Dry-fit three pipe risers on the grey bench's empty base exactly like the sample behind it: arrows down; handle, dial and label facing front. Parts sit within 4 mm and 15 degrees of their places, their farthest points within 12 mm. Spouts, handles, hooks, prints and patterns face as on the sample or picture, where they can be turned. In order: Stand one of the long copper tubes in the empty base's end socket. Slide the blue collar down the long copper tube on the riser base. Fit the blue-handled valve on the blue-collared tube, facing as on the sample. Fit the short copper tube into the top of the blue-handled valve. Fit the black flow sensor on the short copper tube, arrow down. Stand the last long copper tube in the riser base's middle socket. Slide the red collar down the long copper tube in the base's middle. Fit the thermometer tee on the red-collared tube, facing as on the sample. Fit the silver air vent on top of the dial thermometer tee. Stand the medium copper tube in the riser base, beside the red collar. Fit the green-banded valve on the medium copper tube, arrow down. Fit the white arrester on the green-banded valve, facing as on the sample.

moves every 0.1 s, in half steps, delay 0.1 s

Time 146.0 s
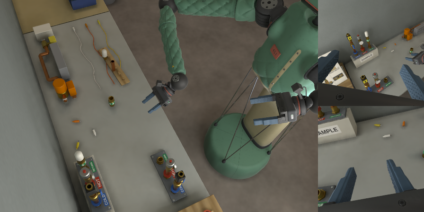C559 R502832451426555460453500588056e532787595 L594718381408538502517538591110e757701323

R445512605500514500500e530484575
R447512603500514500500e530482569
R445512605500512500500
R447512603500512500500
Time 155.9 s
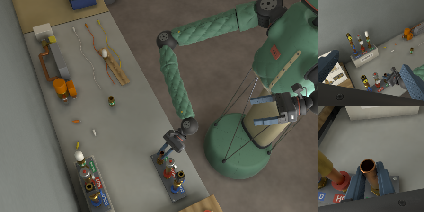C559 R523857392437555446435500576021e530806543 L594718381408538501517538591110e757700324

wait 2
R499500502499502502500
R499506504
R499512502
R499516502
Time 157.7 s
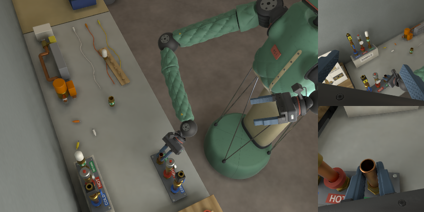C559 R523863392436554446435500576021e532810543 L594718381408538502517537591110e757700324

hold
hold
hold
hold
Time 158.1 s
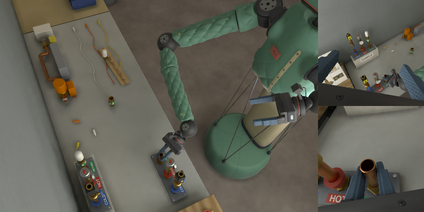C559 R522863392436555446435500576021e532810543 L593718381408538502517537591110e757701324

R501494504500500500534
hold
hold
hold
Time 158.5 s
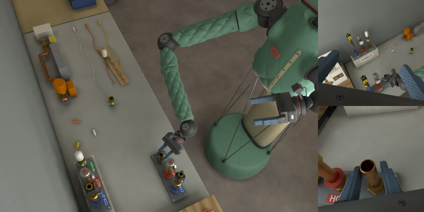C559 R522863392436555446435500576044e532809543 L594718381408538502517538591110e757700324

hold
hold
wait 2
R507488506
R512476510
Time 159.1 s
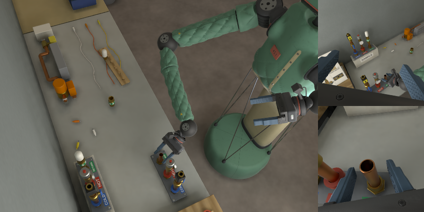C559 R522863392436555446435500576055e532809543 L594718381408538502517537591110e757700324

R518462516
R521454521
R520454525
R510460530500504500500
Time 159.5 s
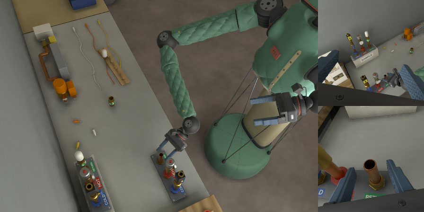C559 R526857394436555446435500576055e530807545 L594718381408538502517538591110e757701324

R492468543500508500500
R473476557499510502500
R450484573499512502500
R437488582498516499500
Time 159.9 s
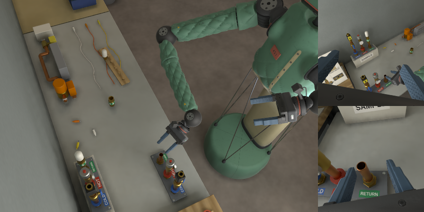C559 R524850403434555449439500579055e529804552 L594718381408538502517537591110e757700324

R426492589498518499500e498478566
R423496592500518500500e499478566
R422498590500518500500
R419500591500518500500
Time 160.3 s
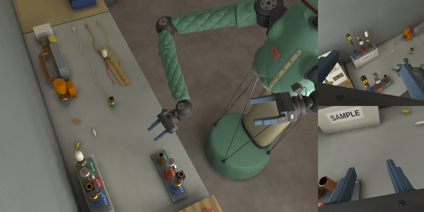C559 R510849420428554456448500586055e529800567 L594718381408538502517538591110e757701324

R422500590499518502500
R419500591499518502500
R419500591500520500500
R422502590500518500500
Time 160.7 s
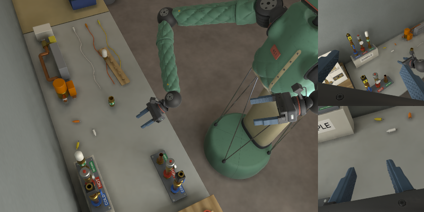C559 R493849438423554466460500592055e531797581 L594718381408538502517537591110e757701323

R419502591500518500500
R419502593500518500500e509482542
R422502590499518502500e506482535
R422506590499518502500
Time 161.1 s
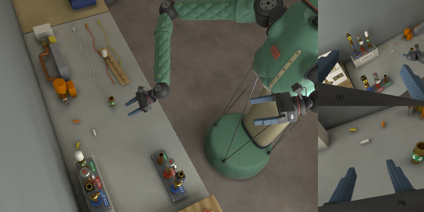C559 R476850456419554476472500596055e533794592 L594718381408538502517538591110e757701323

R425510586500518500500
R435510575500516500500
R446516565500514500500
R458518550500512500500
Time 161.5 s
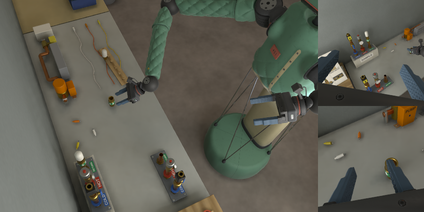C559 R461852473417554486484500599055e535791600 L594718381408538502517537591110e757701323

R474518532500508500500
R484516520
R495510509499502502500
hold
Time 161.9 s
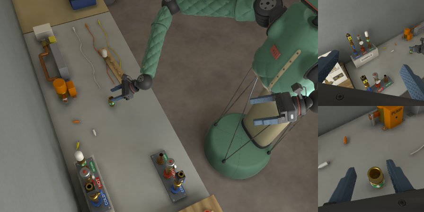C559 R454857481416554491490500599055e536792602 L594718381408538502517538591110e757701323

hold
hold
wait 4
R500508500
R496520501501500498500
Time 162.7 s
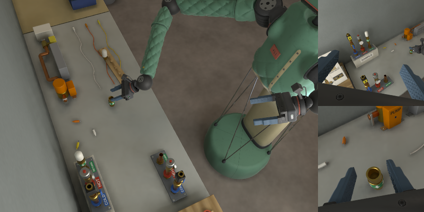C559 R454857481416553492490500600055e536793602 L594718381408538502517538591110e757701323

R492536500
R490546499
R490554499
R489550501e498522472
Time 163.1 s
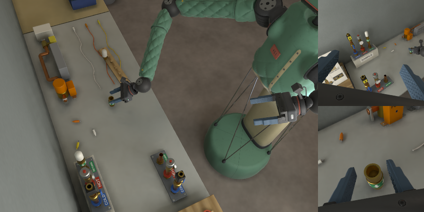C559 R452865480416554492490500600055e536796599 L594718381408538502517538591110e757701323

R493542504e497518474
R497528503
R499512502500500500500
hold
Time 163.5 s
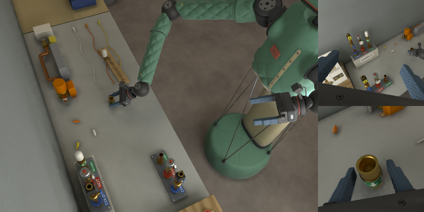C559 R450874480416554492491500600055e537799597 L594718381408538502517538591110e757701323

hold
hold
R499498502500500500460
R499498502500500500460
R501498502500500500460
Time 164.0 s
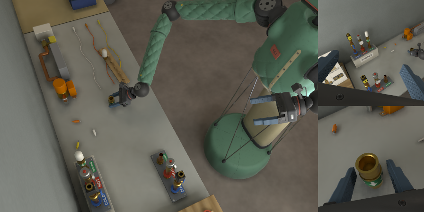C559 R450874480416554492491500600055e537799596 L594718381408538502517538591110e757701323

R501496502500500500460
R501496502500500500490
R501496502500500500490
R501496502500500500490
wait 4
R502486501
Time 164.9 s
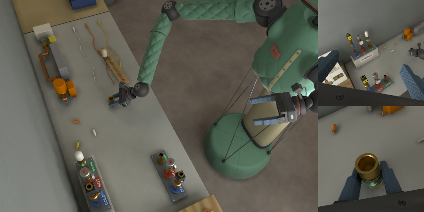C559 R450874480416554492491500600034e537799596 L594718381408538502517538591110e757701323

R504474499500498500500
R512462487500494500500
R525456472500490500500
R539454451499484502500
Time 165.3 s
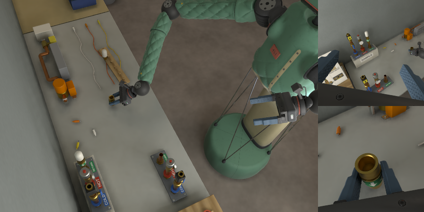C559 R452869478417554490488500599034e536798597 L594718381408538502517538591110e757701323

R551454438499480502500
R561458426500478500500
R568458416500478500500e484492468
R572464410498476499500e482492461
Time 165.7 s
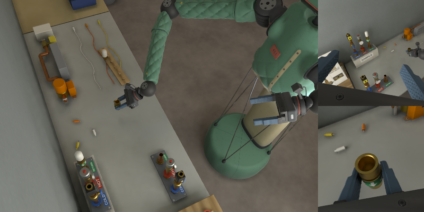C559 R462861465419554478474499597034e535795596 L594718381408538501517538591110e757701323

R571466412498476499500e485496460
R573468413500476500500
R573468415500476500500
R573468413500476500500
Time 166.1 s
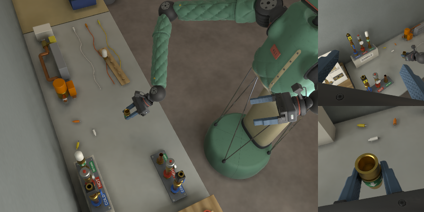C559 R477854446423554465458499591034e532794589 L594718381408538502517538591110e757701323

R573468413500476500500
R576468412500474500500
R573470415498474499500
R573470415498476499500
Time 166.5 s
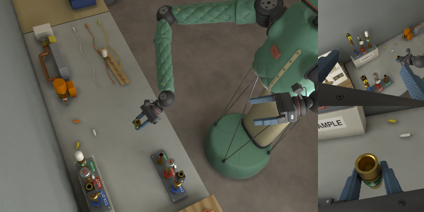C559 R492849427431554452443499582034e529794579 L594718381408538502517537591110e757701323

R575470414500476500500e484492433
R578472412500476500500e485492431
R575476414500476500500e488494428
R570482418498478499500e491498431
